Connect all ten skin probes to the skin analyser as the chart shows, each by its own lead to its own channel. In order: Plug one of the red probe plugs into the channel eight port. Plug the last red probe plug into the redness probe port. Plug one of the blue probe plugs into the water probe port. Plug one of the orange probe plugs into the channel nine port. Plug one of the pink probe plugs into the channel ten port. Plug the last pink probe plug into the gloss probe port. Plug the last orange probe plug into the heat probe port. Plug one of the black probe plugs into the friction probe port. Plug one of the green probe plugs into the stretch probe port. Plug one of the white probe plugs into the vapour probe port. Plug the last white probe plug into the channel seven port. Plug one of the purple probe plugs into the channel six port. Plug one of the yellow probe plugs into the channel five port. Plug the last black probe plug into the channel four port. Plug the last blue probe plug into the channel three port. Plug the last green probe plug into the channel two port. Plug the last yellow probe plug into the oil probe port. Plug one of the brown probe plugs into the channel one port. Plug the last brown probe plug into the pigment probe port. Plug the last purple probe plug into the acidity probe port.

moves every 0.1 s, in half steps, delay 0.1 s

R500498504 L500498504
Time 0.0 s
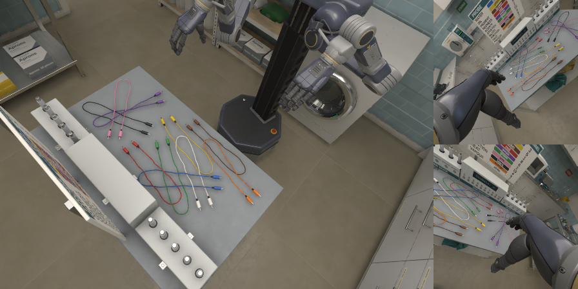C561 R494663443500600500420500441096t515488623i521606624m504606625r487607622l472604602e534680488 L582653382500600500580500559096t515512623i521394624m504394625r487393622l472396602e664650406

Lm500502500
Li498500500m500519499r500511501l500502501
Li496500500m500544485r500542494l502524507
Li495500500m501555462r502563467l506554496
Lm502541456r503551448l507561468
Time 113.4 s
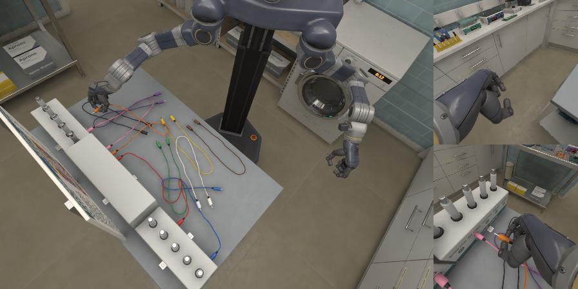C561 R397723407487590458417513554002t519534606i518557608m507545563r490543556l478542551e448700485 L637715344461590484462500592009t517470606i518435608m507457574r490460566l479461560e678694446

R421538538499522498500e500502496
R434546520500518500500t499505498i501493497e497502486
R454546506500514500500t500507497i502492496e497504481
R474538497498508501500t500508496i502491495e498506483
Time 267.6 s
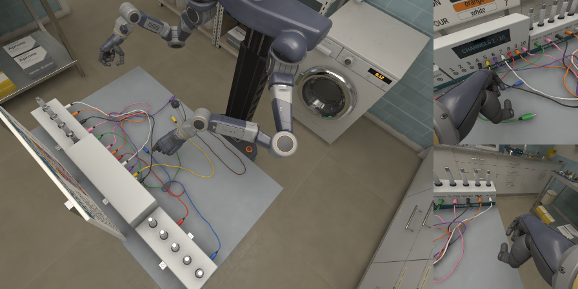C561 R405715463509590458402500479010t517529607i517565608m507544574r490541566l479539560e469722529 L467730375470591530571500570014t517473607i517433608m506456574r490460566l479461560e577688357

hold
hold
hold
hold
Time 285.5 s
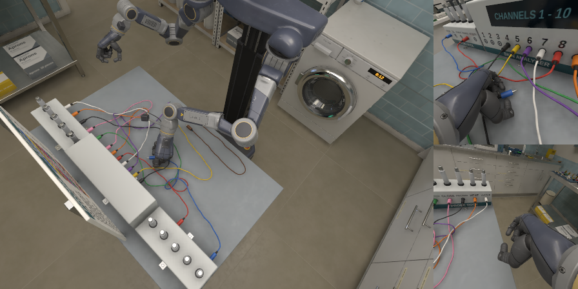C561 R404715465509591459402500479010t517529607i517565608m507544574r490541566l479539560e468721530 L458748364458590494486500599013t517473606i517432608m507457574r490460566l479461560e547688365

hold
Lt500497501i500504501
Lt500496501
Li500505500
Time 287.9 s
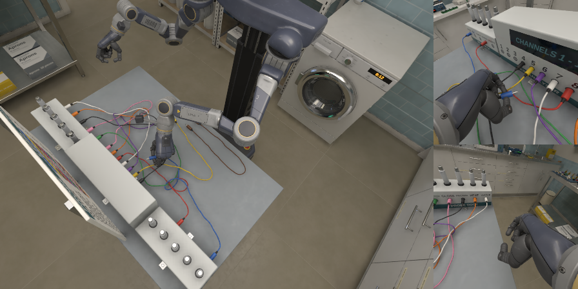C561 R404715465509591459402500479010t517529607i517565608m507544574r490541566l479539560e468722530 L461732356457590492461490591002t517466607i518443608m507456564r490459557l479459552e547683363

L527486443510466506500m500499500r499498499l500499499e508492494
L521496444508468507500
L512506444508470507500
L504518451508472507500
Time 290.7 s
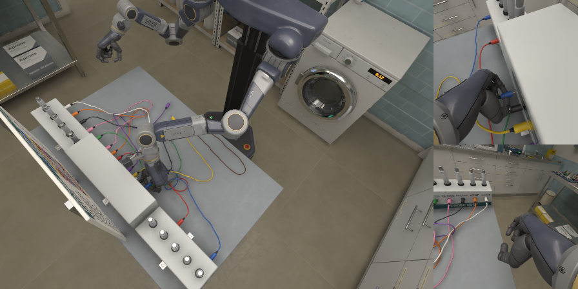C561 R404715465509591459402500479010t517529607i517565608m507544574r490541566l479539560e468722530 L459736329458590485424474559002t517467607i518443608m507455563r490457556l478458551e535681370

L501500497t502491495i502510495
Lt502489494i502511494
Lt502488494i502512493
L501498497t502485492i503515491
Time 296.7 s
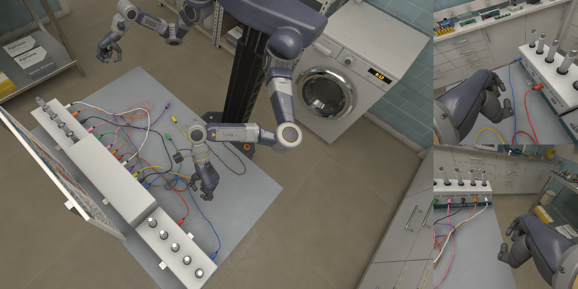C561 R404715465509591459402500479010t517529607i517565608m507544574r490541566l479539560e468722530 L507719317472591469426500568009t517471606i517436608m506457574r490460566l479461559e578676355

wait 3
L500498500
hold
L500498500
hold
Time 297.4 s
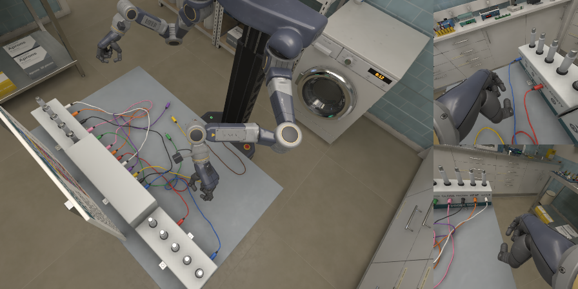C561 R404715465509591459402500479010t517529607i517565608m507544574r490541566l479539560e468722530 L506719317472591469426500567009t517471606i517436608m506457574r490460566l479461559e578676355

hold
B500499500
B502493500
L501500502 B505481500
B509467500
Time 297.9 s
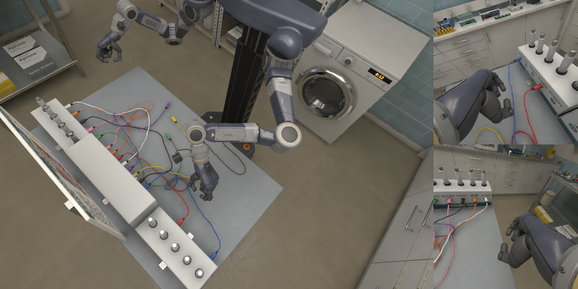C561 R403714465509591459402500479010t517529607i517565608m507544574r490541566l479539560e467722531 L506719317472591469426500568009t517471606i517436608m506457574r490460566l479461559e577676355

B512455500
B515447500
B516442500
B515442500
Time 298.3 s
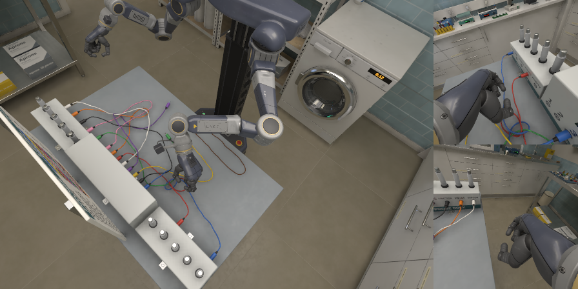C561 R383715476509591459402500479010t517529607i517565608m507544574r490541566l479539560e444722543 L485719328472591469426500568009t517471606i518436608m506457574r490460566l479461559e554676367

B514446500
B513453500
B510462500
B507474500
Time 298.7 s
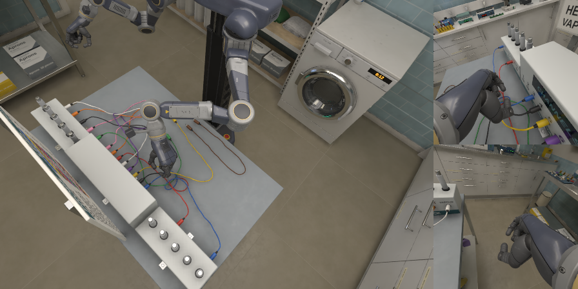C561 R364715486509591459402500479010t517529607i517565608m507544574r490541566l479539560e429722551 L466718338472591469426501567009t517471606i517436608m506457574r490460566l479461559e539676375

B503488500
hold
hold
hold
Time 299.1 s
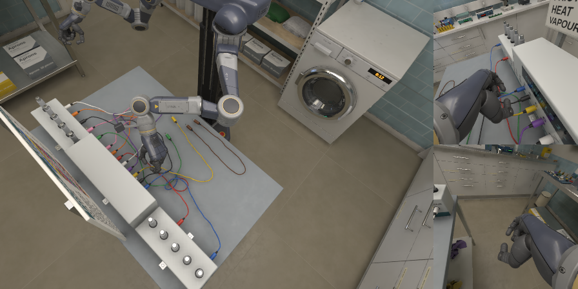C561 R358715489509591459402500479010t517529607i517565608m507544574r490541566l479539560e422722554 L460719341472591469426500567009t517471606i517436608m506457574r490460566l479461559e533676379

hold
hold
hold
hold
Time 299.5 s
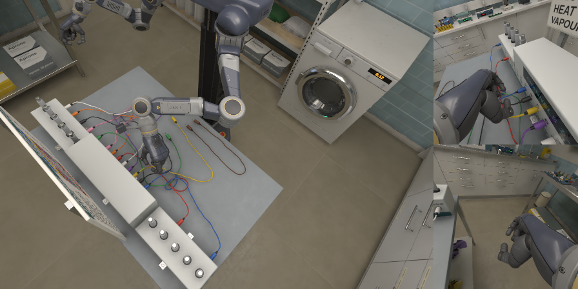C561 R358715489509591459402500479010t517529607i517565608m507544574r490541566l479539560e422722554 L460719341472591469426500568009t517471606i517436608m506457574r490460566l479461559e532676379

hold
Lt501500501i500499501
Lt501504507i499493509
Lt501518516i497479516
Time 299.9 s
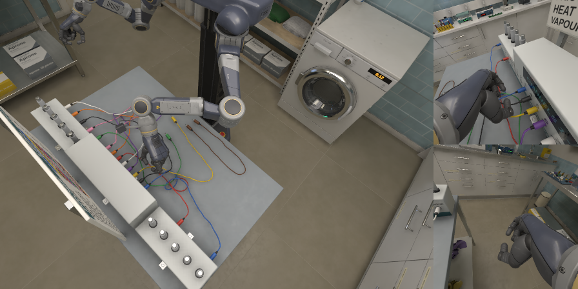C561 R358715489509591459402500479010t517529607i517565608m507544574r490541566l479539560e422722554 L461719341472591469426500567010t518471607i517435609m506457574r490460566l479461559e532676379

Lt498532517i497466514
Lt498534509i499471506
Lt498524501
Lt499512498i501493498
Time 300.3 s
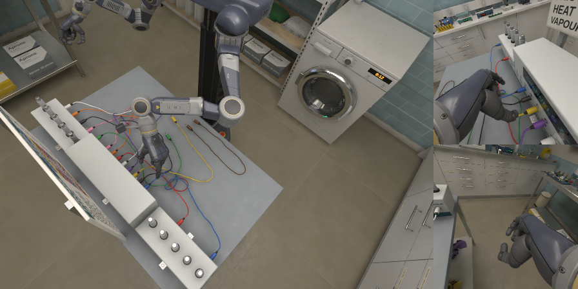C561 R358715489509591459402500479010t517529607i517565608m507544574r490541566l479539560e422722554 L461719341472591469426500567056t517500625i514402625m506457574r490460566l479461559e532676379

Lt499505499
hold
Li500499500
Lt500488502i500514502
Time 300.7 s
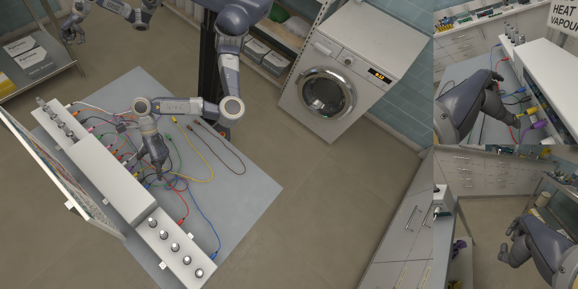C561 R358715489509591459402500479010t517529607i517565608m507544574r490541566l479539560e422722554 L461719341472591469426500567072t515513623i515394623m506457574r490460566l479461559e532676379

Li500519502
Lt500487501
Lt500490500i500511500
Lt500491500i500512500
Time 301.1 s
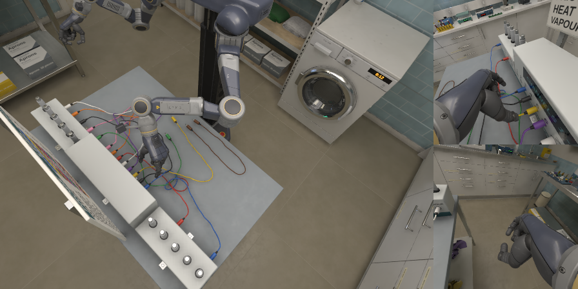C561 R358715489509591459402500479010t517529607i517565608m507544574r490541566l479539560e422722554 L461719341472591469426500567047t515497625i515414625m506457574r490460566l479461559e532676379

Lt500490500i500512500
Lt500490500i500512500
Lt500491500i500512500
Lt500491500i500511500
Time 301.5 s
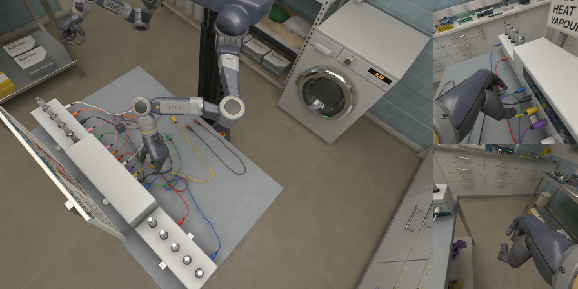C561 R358715489509591459402500479010t517529607i517565608m507544574r490541566l479539560e422722554 L461719341472591469426500567027t515486625i515429626m506457574r490460566l479461559e532676379

Lt500491500i500506500
Lt500489500i500503500
Lt500498499i500504499
Lt500492498i501510497m500499499r500500499l500500499
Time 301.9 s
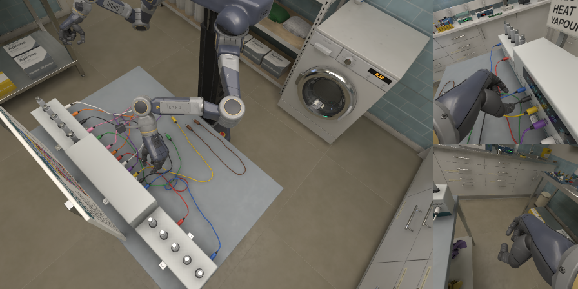C561 R358715489509591459402500479010t517529607i517565608m507544574r490541566l479539560e422722554 L461719341472591469426500567014t515475625i515436626m506457574r490460566l479461559e532676379

Lt500497500i500501500m500499501r500500501l501500500
Lt501490498i501506498m500500499r500500499l500500499
Lt501484496i502512496m500500497r500500497l500500498
L499502498t499499501i499496501m500500501r499500500l500500501
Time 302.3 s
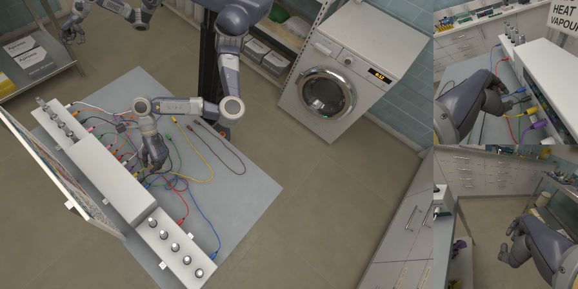C561 R358715489509591459402500479010t517529607i517565608m507544574r490541566l479539560e422722554 L461719341472591469426500567004t516469623i516442624m506457573r490460566l479461559e532676379

L493506495t499505502m500500502r500500501
L486512489r500500502
L475520481
L469528478
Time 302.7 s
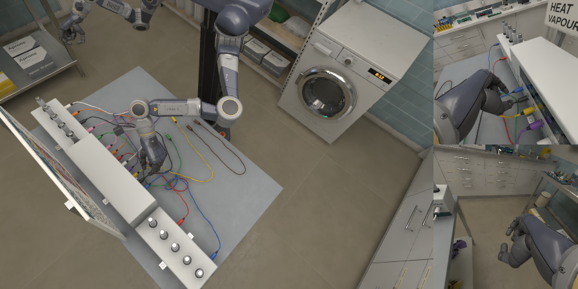C561 R358715489509591459402500479010t517529607i517565608m507544574r490541566l479539560e422722554 L457722338472591469426500568008t515470625i515437625m506456575r490460566l479461560e529677379

L470534477
L478534482
L489530492e487510505
L497524499e495506503
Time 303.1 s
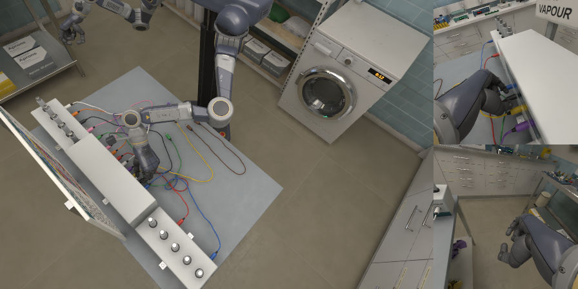C561 R358715489509591459402500479010t517529607i517565608m507544574r490541566l479539560e422722554 L452728334472591469426500567009t515470625i515437625m506456575r490460566l479461560e523680380

L501516502e496504502
L501508502
hold
L501500502500502500500
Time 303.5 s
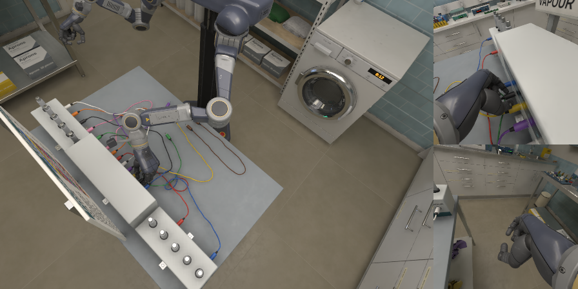C561 R358715489509591459402500479010t517529607i517565608m507544574r490541566l479539560e423722554 L452731334472591469426500567008t515470624i515437626m506456575r490460566l479461560e523681380

hold
hold
Lt500495500i501505500
hold
Li500501500
